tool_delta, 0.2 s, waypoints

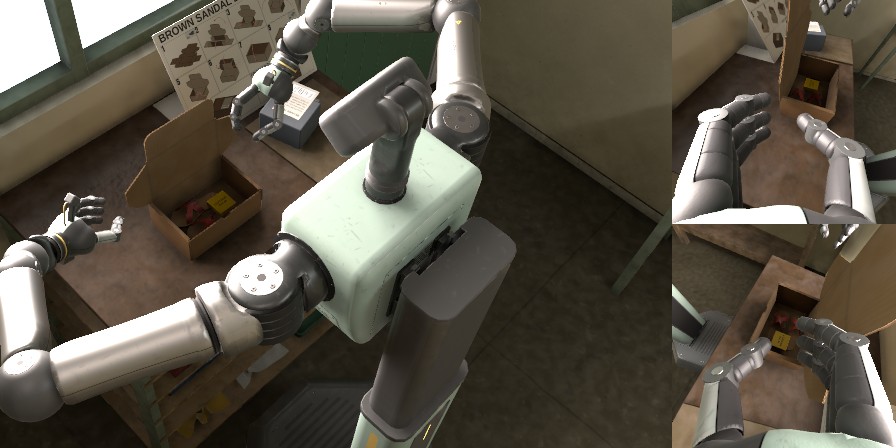R -87 1287 1162, -45 61 -65, -89 -26 38, 30, tips 0 -24 145, 23 23 147, 0 23 147, -23 23 147. L -360 1315 925, 41 46 79, 89 0 -46, 30, tips 0 25 145, 23 -23 146, 0 -23 146, -23 -23 147. Base. Camera 2348, 7 81 58, 100 -8 0

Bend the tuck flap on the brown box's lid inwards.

R493505482491517518501t500500500i500500500m500501500r500500500 L500500500500500500499t500500500i500500500m500500500r500499500 B500500500
